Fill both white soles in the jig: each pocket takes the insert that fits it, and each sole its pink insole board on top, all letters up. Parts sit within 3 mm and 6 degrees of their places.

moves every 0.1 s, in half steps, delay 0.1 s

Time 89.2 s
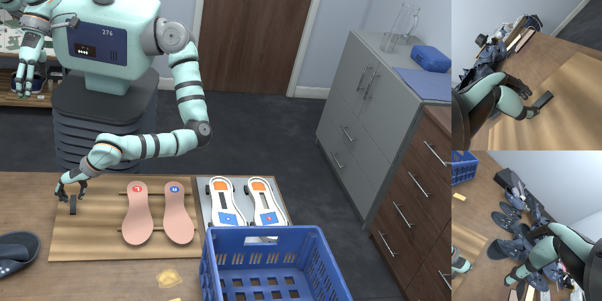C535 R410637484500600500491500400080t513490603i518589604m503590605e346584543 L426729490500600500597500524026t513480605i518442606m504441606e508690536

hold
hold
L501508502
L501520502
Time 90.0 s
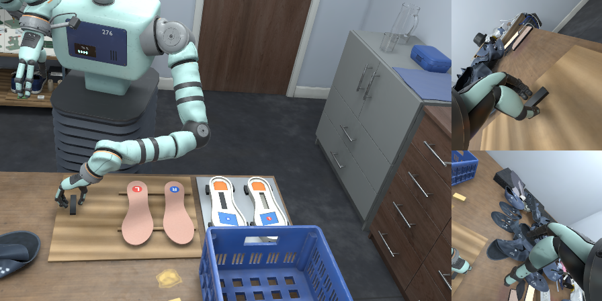C535 R410637484500600500491500400080t513490603i518589604m503590605e346584543 L426734490500600500597500524026t513480605i518442606m504441606e508692537

L501498502
Lt500494500i500506500m500506500
hold
Lt500494500i500507500m500506500
Lt500495500i500506500m500506500
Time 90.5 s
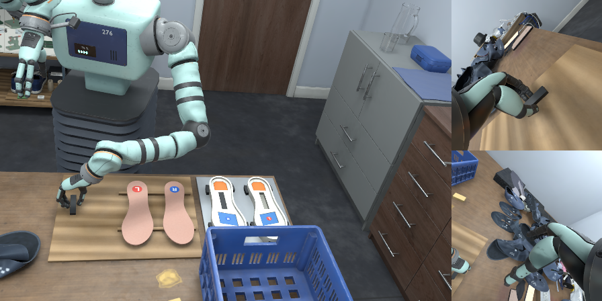C535 R410637484500600500491500400080t513490603i518589604m503590605e346584543 L426734490500600500597500524017t513475605i518446606m504446606e508692538

Lt500495500
L500498503t500496499i500504499m500501499
Lt500494498i499504498m500501498
Lt500495498
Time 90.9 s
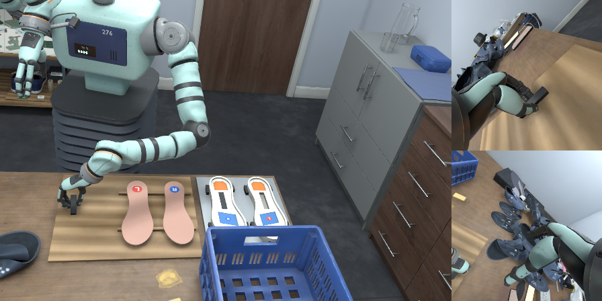C535 R410637484500600500491500400080t513490603i518589604m503590605e346584543 L426734490500600500597500524013t513474605i518449606m504448606e508692538

L498488501
L498470501
L507450502t501494498
L518432506i500503499m500501500
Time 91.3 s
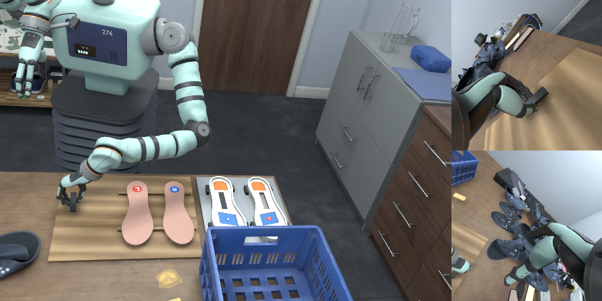C535 R410637484500600500491500400080t513490603i518589604m503590605e346584543 L426730490500600500597500524013t513474605i517449605m504448605e508691537

L540436509
L570458514e559478517
L592478519502502499500e571484535
L600490520e574482546
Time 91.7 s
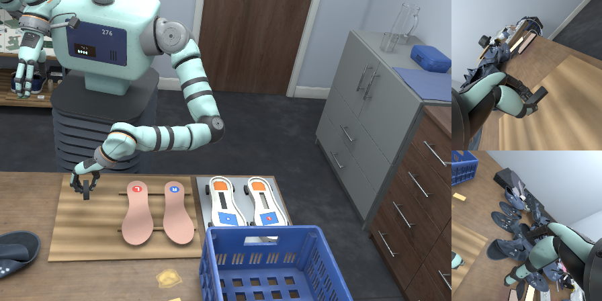C535 R410637484500600500491500400080t513490603i518589604m503590605e346584543 L438719492500600499597500524013t513473604i517448606m504448605e518685537

L605498519
L605500519503502500500
L602498519
L600498520500502500500
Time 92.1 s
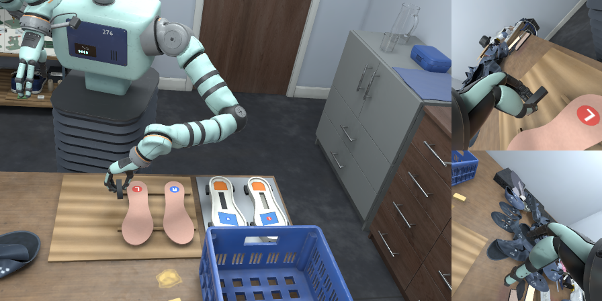C535 R410637484500600500491500400080t513490603i518589604m503590605e346584543 L461719496500600500597500523013t513473604i517448606m504448605e534680548

L603498520t500496499i500504499m500502499e552472559
L603498520
L601498522502502499500
L602498519
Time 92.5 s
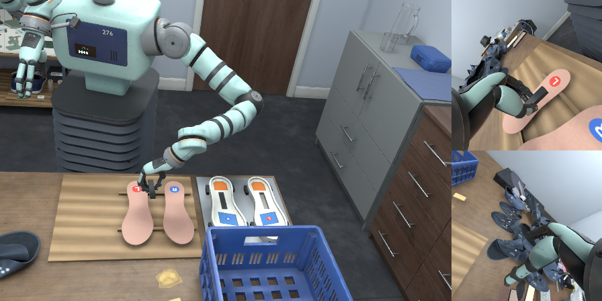C535 R410637484500600500491500400080t513490603i518589604m503590605e346584543 L483719501499600500598501522013t513474604i518449606m504448605e546673562

L602498519500502497500
L603498520
L603498520
L602498519500502500500e513482536
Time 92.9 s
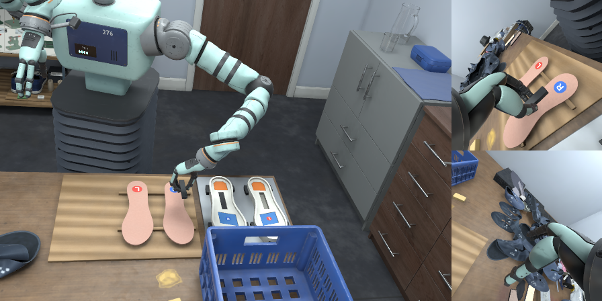C535 R410637484500600500491500400080t513490603i518589604m503590605e346584543 L506719505500600500598500521013t513474604i518449606m504448605e554665573

L600498520e509486531
L601498522502502499500e507486525
L603498520
L603498520
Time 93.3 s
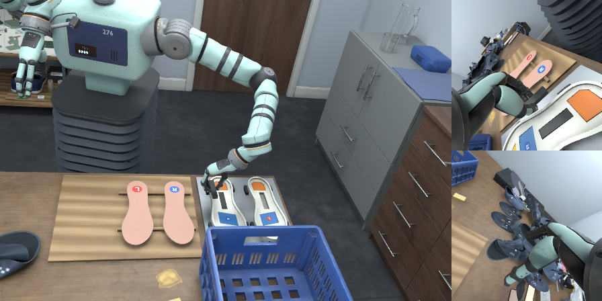C535 R410637484500600500491500400080t513490603i518589604m503590605e346584543 L526719508499600500598501519013t513474604i518449606m504448605e556661581

L603498520
L603498520500502497500
L600498520
L597500520
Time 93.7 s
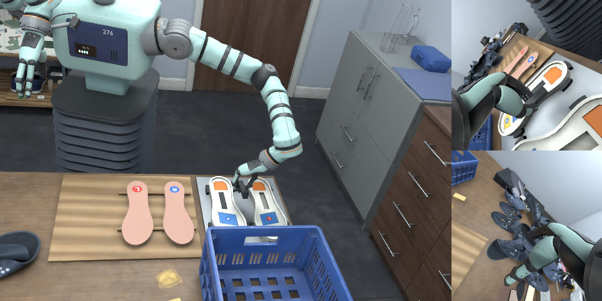C535 R410637484500600500491500400080t513490603i518589604m503590605e345584543 L551719513499600500598501518013t513474604i518449606m504448605e557659582

L583510518502502499500
L557526514
L530534509
L511528504
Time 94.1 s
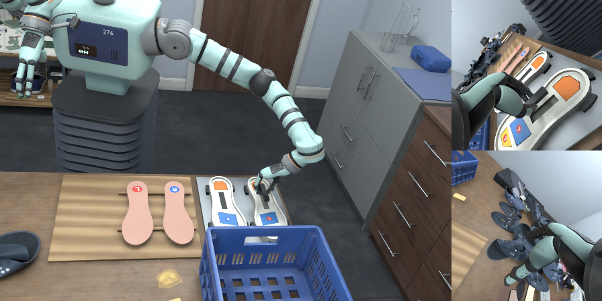C535 R410637484500600500491500400080t513490603i518589604m503590605e345584543 L567723515499600500598501517013t513474604i518449606m504448605e556661578

L500518503
L498506504
hold
hold
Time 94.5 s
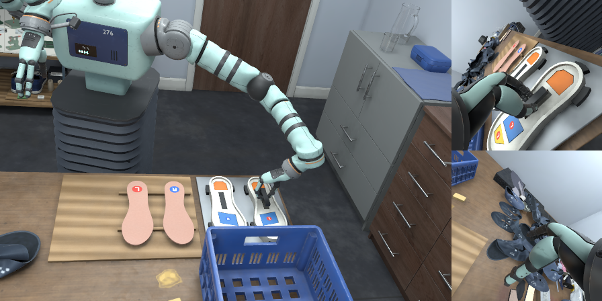C535 R410637484500600500491500400080t513490603i518589604m503590605e345584543 L568727516500600500599500517013t513474604i518449606m504448605e554664576

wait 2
L498496501
L498498501
L498502501498500501500
L498506501500502503500
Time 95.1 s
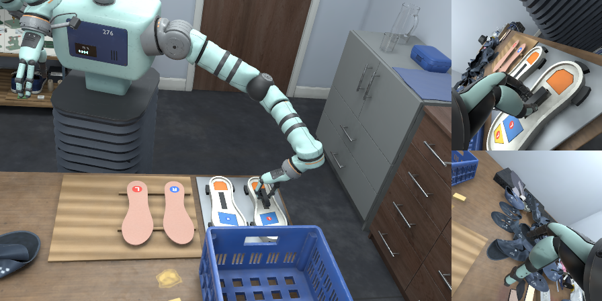C535 R410637484500600500491500400080t513490603i518589604m503590605e345584543 L568727516500600500599500517013t513474604i518449606m504448605e554664576

L497508502
L497506502t500496499i500503499m500501500
L498502501t500499500i500501500
Lt500501500i500499500m500499500
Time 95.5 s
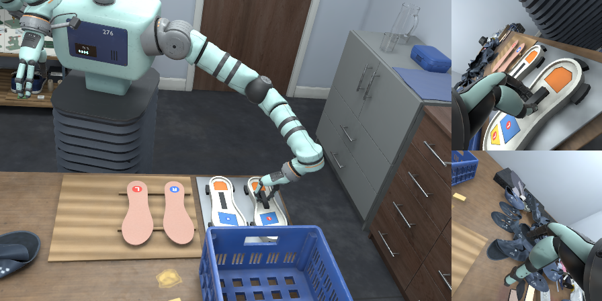C535 R410637484500600500491500400080t513490603i518589604m503590605e345584543 L568729515498600500599502516013t513474604i518449606m504448605e553666574

Lt500502500i500498500m500499500
Lt500502500i500498500m500498500
Lt500503500i500497500m500498500
Lm500498500
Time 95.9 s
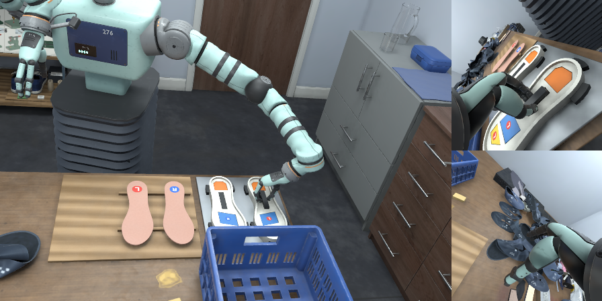C535 R410637484500600500491500400080t513490603i518589604m503590605e346584543 L568729515498600500599501516016t513475604i518447605m504446605e553666574

Lt500503500
Li500498500
Lt500503500
hold
Lt500502501m500499500
hold
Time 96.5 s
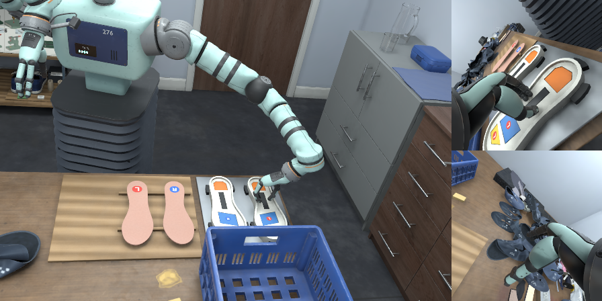C535 R410637484500600500491500400080t513490603i518589604m503590605e346584543 L568729515498600500599501516020t513478604i518445605m503445605e553666574

L498494504t500505501i500494501m500495500
L497480502t500512500i500490500m500490500
L490464500t500517500i500486500m500486500
L468452495t500517500i500484500m500484500
L443448489t500514500i500485500m500485500
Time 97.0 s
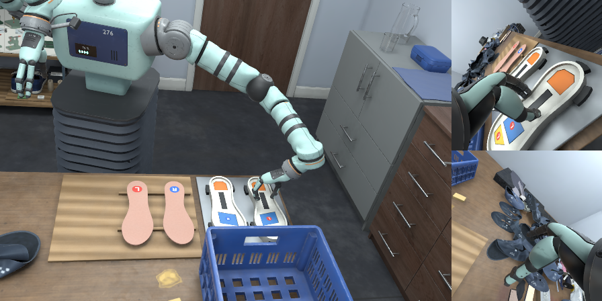C535 R410637484500600500491500400080t513490603i518589604m503590605e345584543 L567726515499600500599501516040t513488605i518435606m503435605e555664576

L419464482t500508500
L404484479
L397494477
L399496476498498501500e498506494
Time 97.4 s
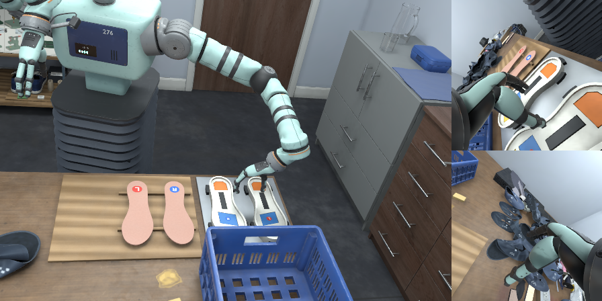C535 R410637484500600500491500400080t513490603i518589604m503590605e345584543 L554719512499600500599500516067t512501605i518421606m503421605e556660580

L399498476
L397496477
L396496475
L396496475500500500500
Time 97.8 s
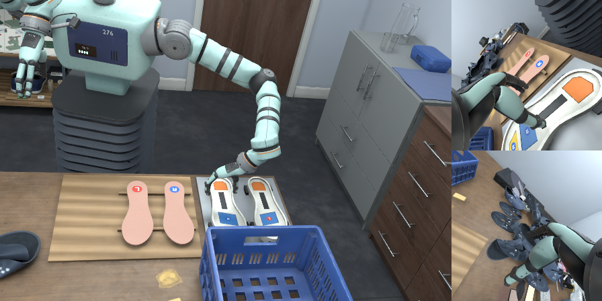C535 R410637484500600500491500400080t513490603i518589604m503590605e346584543 L529719506500600500599500517069t512502605i518420606m503421605e556661578

L398496474
L402498476
L418510481
L439524487
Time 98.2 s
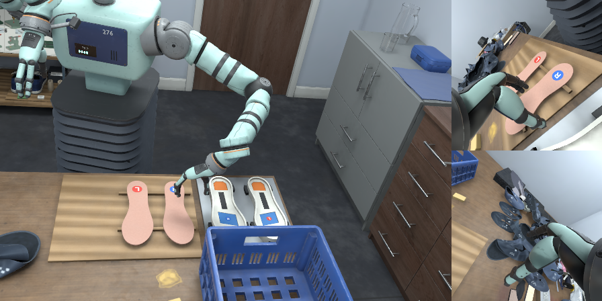C535 R410637484500600500491500400080t513490603i518589604m503590605e346584543 L508719500500600501599499517069t512502605i518420606m503421605e552666569

L465530495
L487530500
L496526501
L498520501
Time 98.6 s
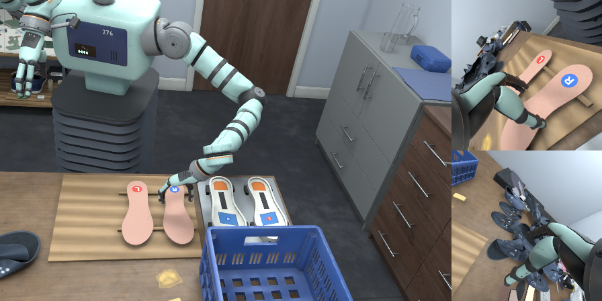C535 R410637484500600500491500400080t513490603i518589604m503590605e346584543 L500725498500600501599500517069t512502605i518420606m503421605e548672566

L498510501
L498502501
L498498501499500498500
hold
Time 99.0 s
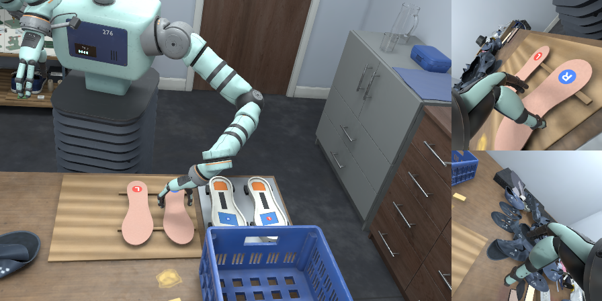C535 R410637484500600500491500400080t513490603i518589604m503590605e346584543 L499729498500600501599500517069t512502605i518420606m503421605e547675566

hold
L498504504
L498512504
L498516501
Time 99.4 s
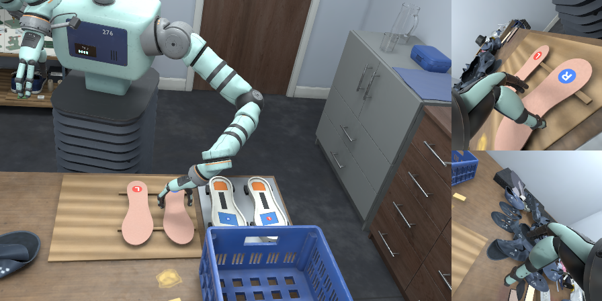C535 R410637484500600500491500400080t513490603i518589604m503590605e346584543 L499730498500600500599500517069t512502605i518420606m503421605e547675566

L498514501
hold
hold
Lt500498500i500501500m500503500
